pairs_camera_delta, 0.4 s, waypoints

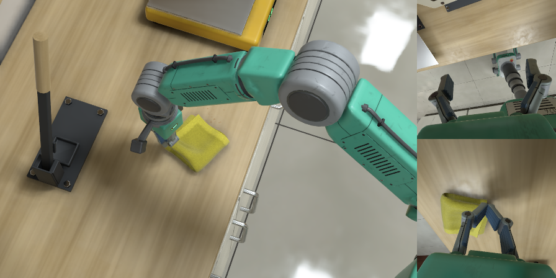R -91 2 1454, 2 43 90, -74 -60 31, 0. L -182 352 965, -2 40 91, 37 -85 38, 116. Base. Camera 1377, 2 -40 -92

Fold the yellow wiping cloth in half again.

R: position x=+30 y=-38 z=-10 rotation rx=-2.3 ry=+2.3 rz=-1.1 grip=+46 | L: position x=+0 y=+0 z=+0
